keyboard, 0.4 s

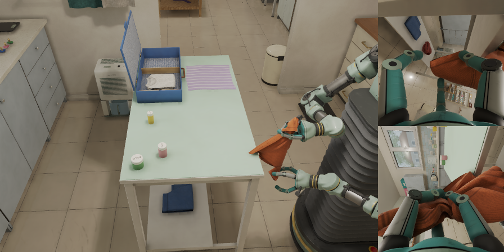R 391 902 972, -99 11 -4, 12 86 -49, 1, tips 0 0 139, -7 8 142, -7 -13 142. L 418 1139 923, -83 34 44, -49 -81 -31, 80, tips 0 48 147, 42 -24 146, -41 -24 147. Base. Camera 1855, 0 66 75, 100 1 0

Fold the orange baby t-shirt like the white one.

R> z37 L> a1 r3 s1 x15 thumb 0 -8 0 index -7 4 0 middle 6 5 0
